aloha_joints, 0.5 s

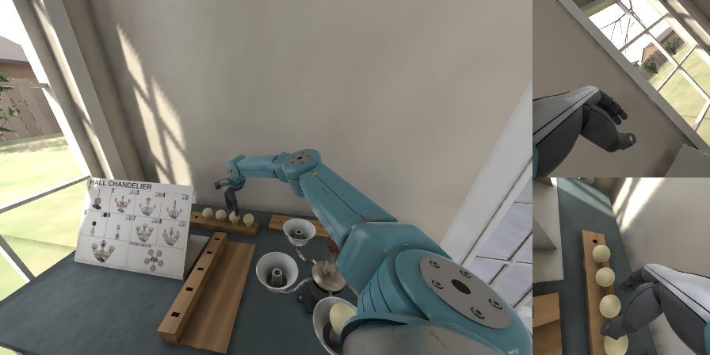R joints 111 49 -121 49 101 -54 25, 640 -504 96, -22 10 -97, 88 -41 -24, 69, tips 15 5 125, 21 89 126, 4 88 125. L joints 154 43 -61 39 69 -88 -7, 534 472 699, 57 0 -82, -82 0 -57, 30, tips 16 -24 124, 21 -69 125, 4 -69 125. Torso joints 214. Base. Head -54 25. Camera 162 -75 540, 53 -74 -42, -81 -58 0
[2.686, 0.748, -1.066, 0.686, 1.209, -1.531, -0.117, 0.31, 0.016, -0.024, 0.124, 0.021, -0.069, 0.125, 0.004, -0.069, 0.125, 1.931, 0.849, -2.106, 0.855, 1.758, -0.950, 0.444, 0.72, 0.015, 0.005, 0.125, 0.021, 0.089, 0.126, 0.004, 0.088, 0.125, 0.214, 0.000, 0.000, 0.000, -0.951, 0.436]

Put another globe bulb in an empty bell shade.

[2.685, 0.748, -1.066, 0.686, 1.209, -1.530, -0.117, 0.31, 0.016, -0.025, 0.124, 0.021, -0.069, 0.125, 0.004, -0.069, 0.125, 1.904, 0.844, -2.101, 0.848, 1.755, -0.926, 0.447, 0.64, 0.015, 0.008, 0.125, 0.021, 0.085, 0.126, 0.004, 0.083, 0.125, 0.214, 0.000, 0.000, 0.000, -0.950, 0.436]
